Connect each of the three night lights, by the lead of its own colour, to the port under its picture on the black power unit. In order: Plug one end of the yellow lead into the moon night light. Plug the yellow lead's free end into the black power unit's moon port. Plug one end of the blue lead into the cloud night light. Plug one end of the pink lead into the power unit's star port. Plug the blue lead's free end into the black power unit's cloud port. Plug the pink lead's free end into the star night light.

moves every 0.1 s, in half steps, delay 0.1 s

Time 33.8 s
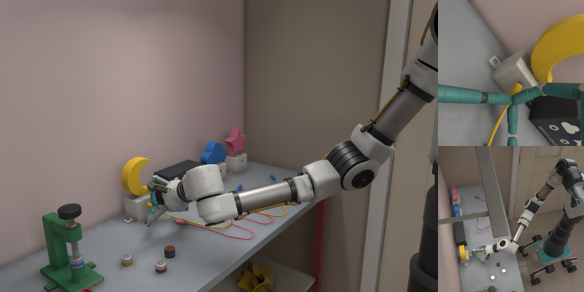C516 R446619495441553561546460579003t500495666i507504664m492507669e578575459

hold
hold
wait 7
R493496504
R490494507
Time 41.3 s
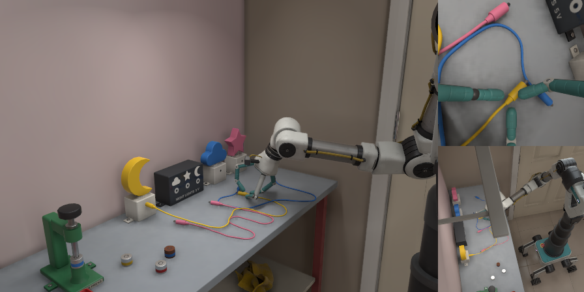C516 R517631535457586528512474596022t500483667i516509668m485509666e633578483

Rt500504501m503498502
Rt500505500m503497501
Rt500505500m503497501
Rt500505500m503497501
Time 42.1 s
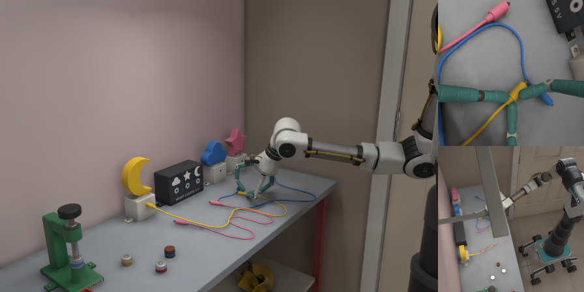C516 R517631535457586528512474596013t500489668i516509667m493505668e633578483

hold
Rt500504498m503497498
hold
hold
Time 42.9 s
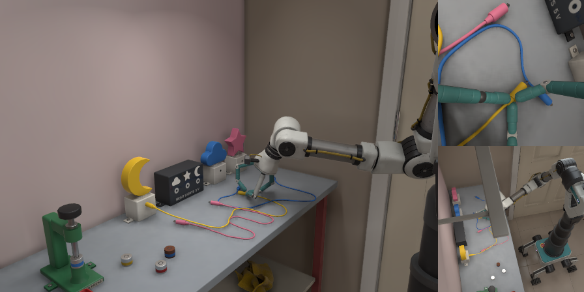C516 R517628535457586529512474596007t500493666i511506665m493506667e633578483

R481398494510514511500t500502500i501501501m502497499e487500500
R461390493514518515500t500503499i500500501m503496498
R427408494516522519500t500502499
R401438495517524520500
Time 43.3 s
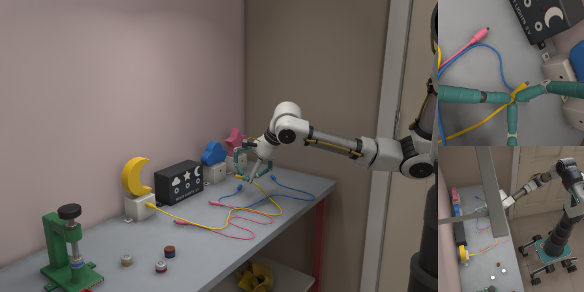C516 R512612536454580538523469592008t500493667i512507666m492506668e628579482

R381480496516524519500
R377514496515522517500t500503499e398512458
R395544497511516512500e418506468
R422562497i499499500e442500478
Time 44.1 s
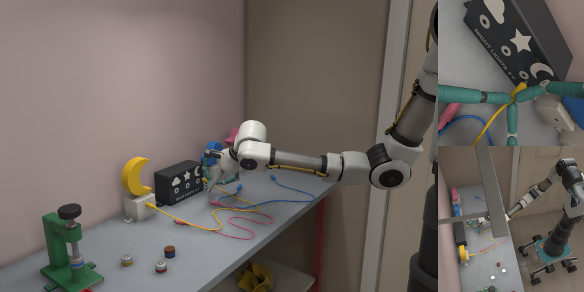C516 R486620537452571552539465585007t500493667i511506666m493506668e606581473

Rt500504498i499499500m504495497
Rt500503498i500499500m504496497
hold
Rt500504498i499500499m505495496
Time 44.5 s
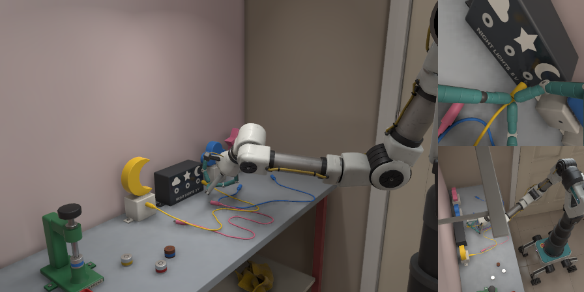C516 R485621537452571552539465585006t500494667i511506666m493506668e606581472

R497500499500498500500t500503499i500501500m504496497
R493502499501494502500
R489504501501492502500i500500501
R490500503
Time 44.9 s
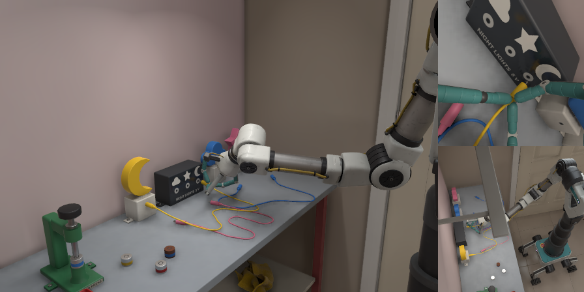C516 R484622537450571551537465586006t500494667i510506666m493507669e606581473

R491498505
R491496505
R493494504505500504500
R495492503512500514500
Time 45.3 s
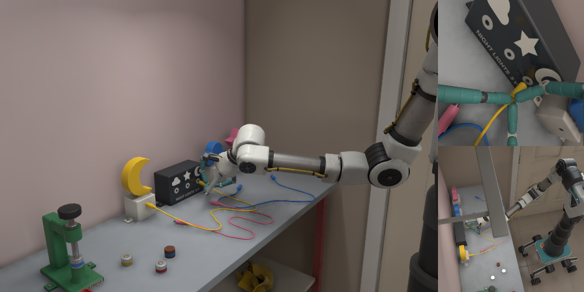C516 R483622538449570550536465586006t500494667i510506666m492506669e606581474

R496488502521500523500m505495497
R496488502524500528500t500504498i499499499m506495496
R496488500522500525500i498499499e531514477
R496490500514500518500t500505498i498498499m507494495
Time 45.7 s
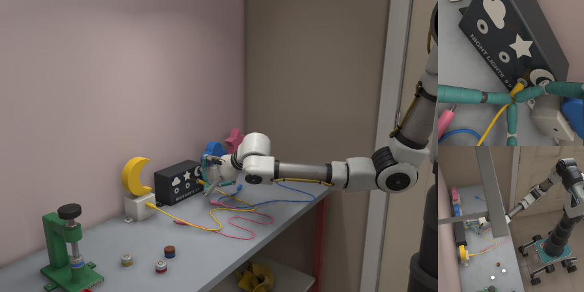C516 R482620539441557557541461582005t500494667i509506665m492507669e611583469

Ri498498499m508493495
R498496501t500506497
R498496501i498499499m509493494
hold
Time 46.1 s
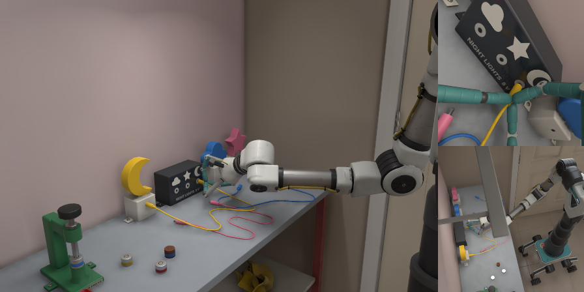C516 R482619539439553559543460581004t500495667i508504665m492507669e612584469

hold
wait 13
R495494503
R490494507
R485492510
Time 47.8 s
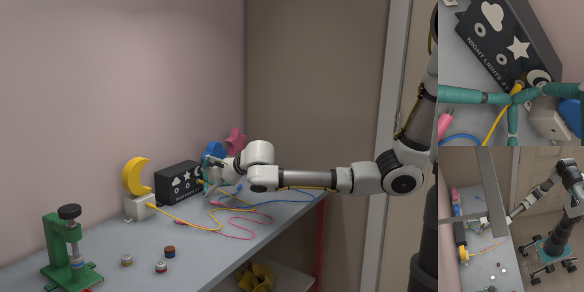C516 R482619539439553559543460581003t500495666i507504664m492507669e612584469

R482492514
hold
hold
Rt500505499i501500500m508493496
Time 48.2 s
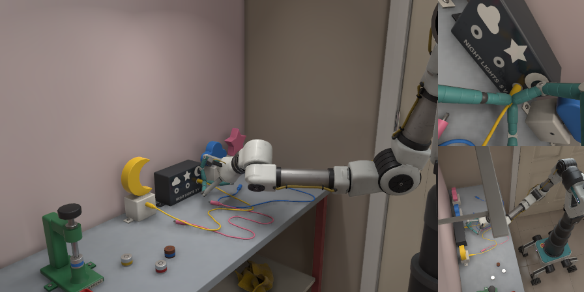C516 R480619540439553559543460581003t500495666i507504664m491508668e610583469

Ri499500500m509492495
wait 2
R488494513
R485492514
R484492517
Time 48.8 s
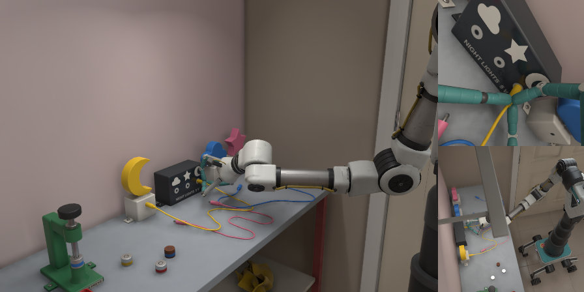C516 R480619540439553559543460581003t500495666i506504664m491508668e610583469

R485492514
R492494506t500504500i502501501m507493497
R498496501
R499496498t500500501i504502502m504496498
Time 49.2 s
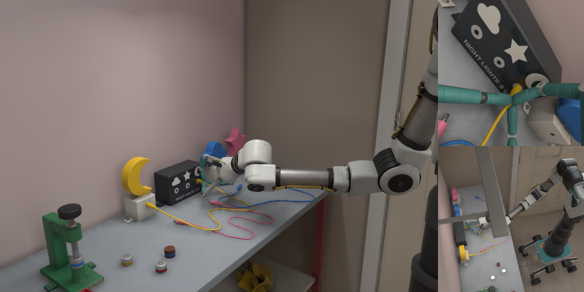C516 R480619540439553559543460581004t500495666i507505665m491507668e610583469

R501496497t500491501i507503502m497500499
Rt500486501i508504502m492502499
R503496496t500487501i506504501m491503499
R509484495t500494501m494503500
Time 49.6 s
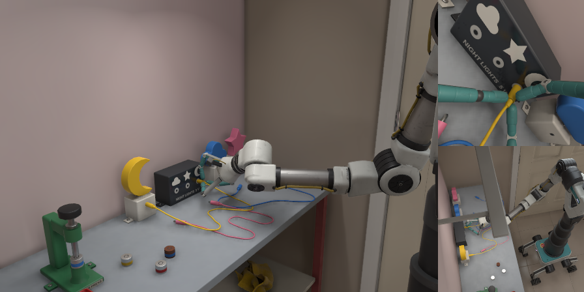C516 R480619540439553559543460581021t500483667i515508667m486508667e610584469

R516470496
R525456496497508499500e513498507
R532448497495516498500m501500500
R535450498489528497500
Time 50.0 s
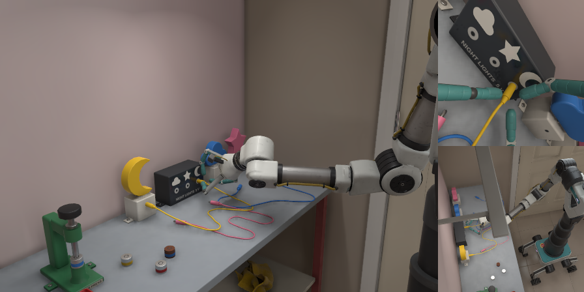C516 R482615540439553559544460581028t500480668i517510667m482510667e612584469

R538458499487536496500
R535466498484542495500
R537476497482544496500
R537482497482544496500e444498470
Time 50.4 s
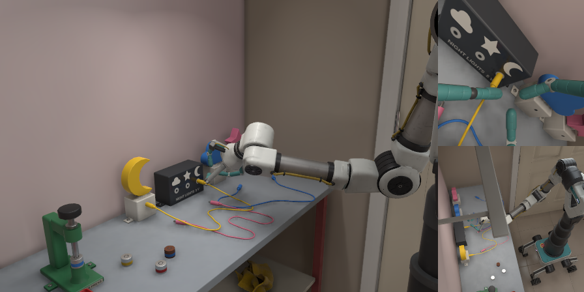C516 R490608540454560565559466573027t500480668i517510667m483510667e606584463

R538488499482544496500e444494475
R536492500482544496500e442490478
R534496501482544496500e439486477
R533500499484544495500e438484480
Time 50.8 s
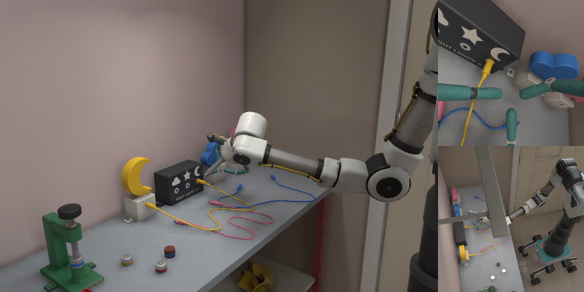C516 R497607541472568568575471560027t500480668i517510667m483510667e597583459

R531504500483544493500e438482485
R531510500481544494500e439480491
R530514501482544496500
R525520501482544496500
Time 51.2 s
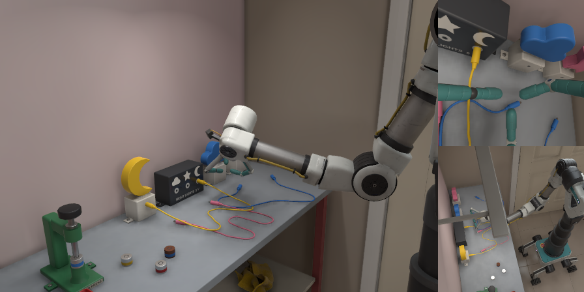C516 R503609541491575565587474542027t500480668i517510667m483510667e587580456

R523524502484544495500
R519530502484544495500
R517536503482544496500
R514538502482542496500
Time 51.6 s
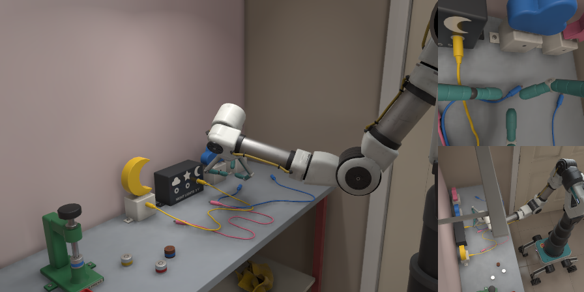C516 R508614541508581558594475522027t500480668i517510667m483510667e578576456

R510538502485538497500
R509538500489528497500
R508534498
R507522496497508499500
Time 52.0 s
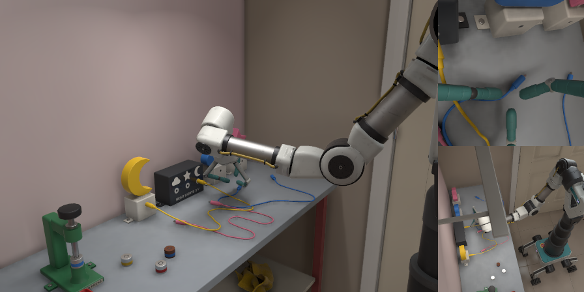C516 R511621541521585548597474504027t500480668i517510667m483510667e571571458

hold
hold
R499498498
hold
hold
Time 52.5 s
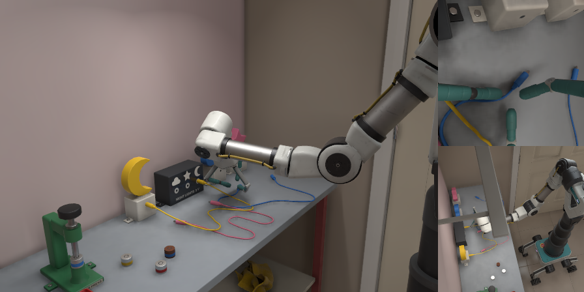C516 R511624541522586547597474502027t500480668i517510667m483510667e571571458

R506502508500498500500t500502499i499499500m501499500
R511508517500496500500t500504498i496497498m504497498
R517522529500494500500t500501500i499499500m500499500
R521532532500494500500t500503499i497498499m503498499
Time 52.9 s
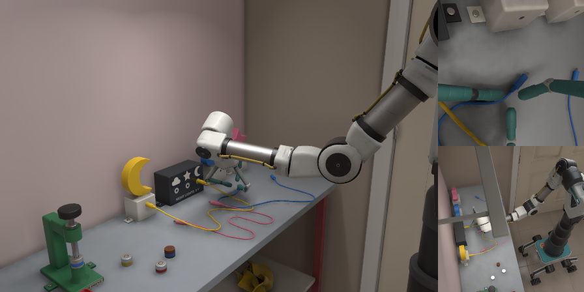C516 R512625544521586547597474504021t500482666i514508666m485508666e572571459

R518538527t500499501i501501501m499501501
R510534515m499501501
R505522504i502501501
hold
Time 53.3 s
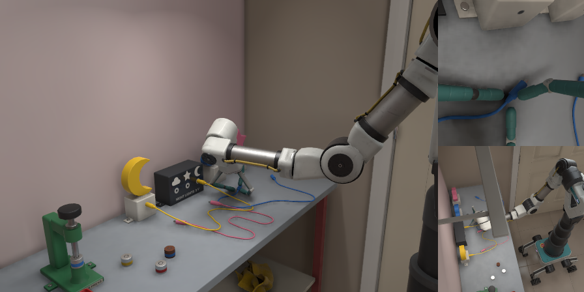C516 R514631547520586547596474506022t500483667i515509667m485509666e574572461

hold
R502506499t500502501i498499500m501499502
Rt500504501i500500501m502497502
Rm502497501
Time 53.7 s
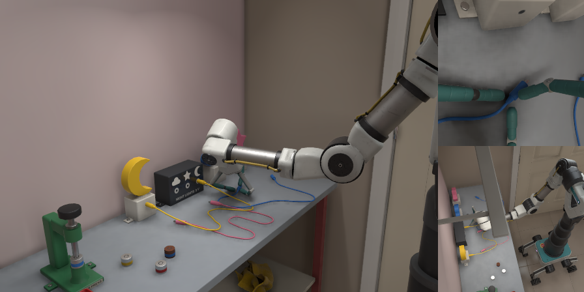C516 R514631547520586547596474506019t500485667i516509667m487509666e574572461

Rt500504500m503497501
Rt500504500m503497501
Rt500504500m503497501
Rt500504501i500500501m503497501
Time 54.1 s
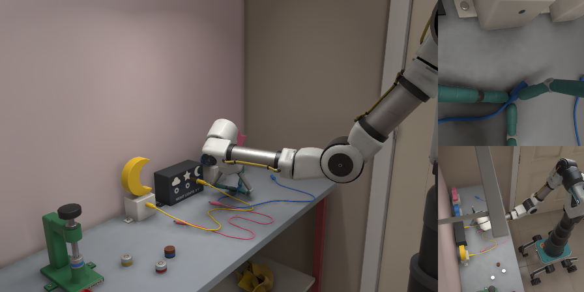C516 R514631548520586547596474506013t500490667i516509667m492506667e574572461

Rt500500501m503497501
Rt500501499i498499500m501498500
Rt500504497i495497498m503497497
Rt500505497i494497498m504496497
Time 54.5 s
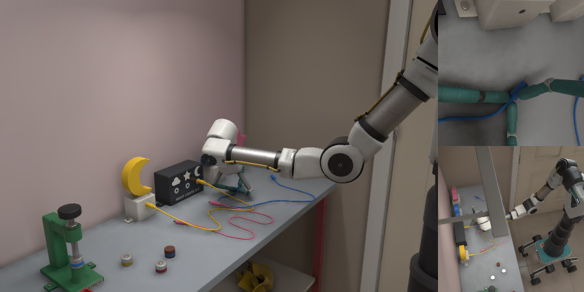C516 R514631548520586547596474506011t500491667i515509666m493505667e574572461

hold
hold
R502492499t500504498i496498500
R504480498500498500500t500505498i496497500m505495497
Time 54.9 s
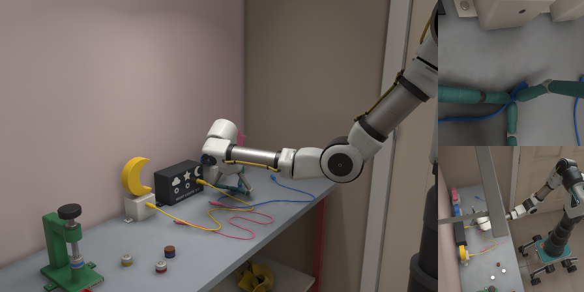C516 R514631548520586547596474506008t500492667i512508665m493506667e574572461

R504468498503490501500t500503498i498498500m504496497e517510503
R503460496505480502500t500503499i499499501
R504460495508470503500m505496497
R504462495508462503500t500504499
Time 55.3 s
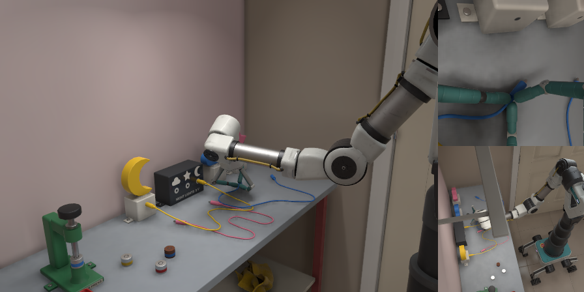C516 R514626548515585550596474514006t500493667i510506665m493506668e578575461

R505462497510458502500
R504462498510456502500
R503464501510456502500
R503466501510456502500
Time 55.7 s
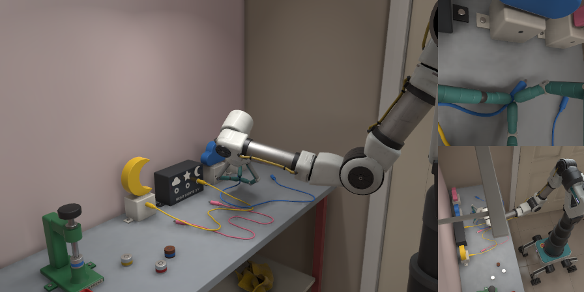C516 R514620548501582557590474535006t500494667i510506665m493506668e588580459

R502468504512456501500e566520515
R502470504512454501500
R499470507510454502500
R498474510511454503500
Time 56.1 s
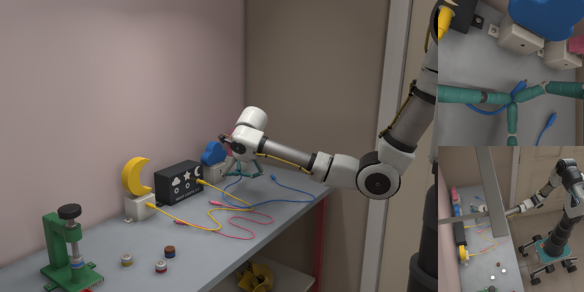C516 R513615550486579560578472556006t500494667i510506665m493506668e599583462

R496476513511456503500
R494482519511456503500
R491488522510456502500
R489494526510454502500e560494550
